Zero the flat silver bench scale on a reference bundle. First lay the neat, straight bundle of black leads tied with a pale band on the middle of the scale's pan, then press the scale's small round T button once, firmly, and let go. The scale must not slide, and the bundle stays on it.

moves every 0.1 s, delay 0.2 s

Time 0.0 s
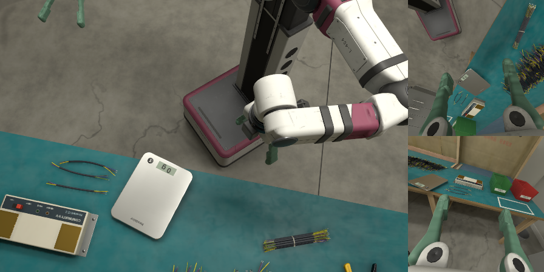C569 R398712414484523404401501517100e461700493 L531695321500600500556500417100e591645322

hold
R500502500 L500502500
R500507500e500507500 L500507500e500507500
R500514500e500515501 L500514500e500514500
R500520500e500520500 L500520500e500520500
R500525500e501521498 L500525500e500525500
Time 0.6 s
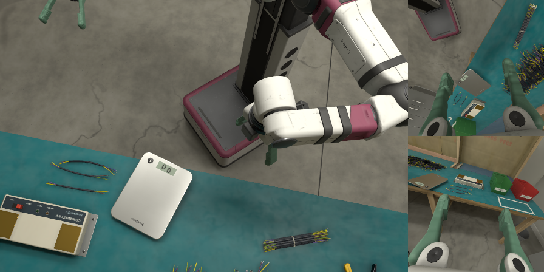C569 R399716415484523404401501517100e461704493 L532699321500600500555500417100e591649322

R500525500e501521498 L500525500e500525500
R500521500e500520499 L500521500e500521500
R500519500e500520500 L500519500e500519500
R500519500e500520500 L500519500e500519500
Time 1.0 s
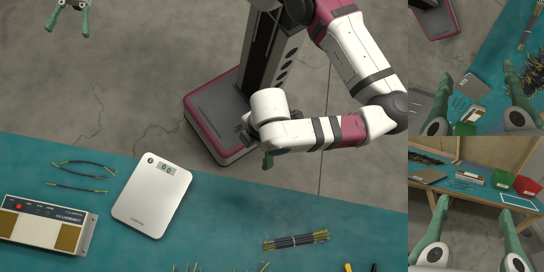C569 R398725415484523404401501517100e461711493 L531708321500600500555500417100e591657322

R500519500e500520501 L500519500e500519500
R500520500e500520500 L500520500e500520500
R500520500e500520500 L500520500e500520500
R500520500e500520500 L500520500e500520500
